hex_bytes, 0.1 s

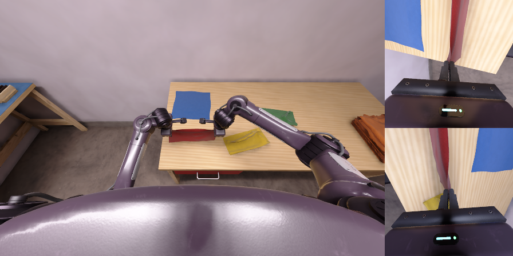R 133 629 376, 0 95 30, -1 -30 95, 2. L -128 628 376, 0 95 30, 1 30 -95, 2. Base. Head 0 58. Camera 1593, 0 85 52, 100 0 0

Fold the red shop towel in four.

80578182B7B67FB7FCFB07F787D82E84D8087F6FD5800800800800800
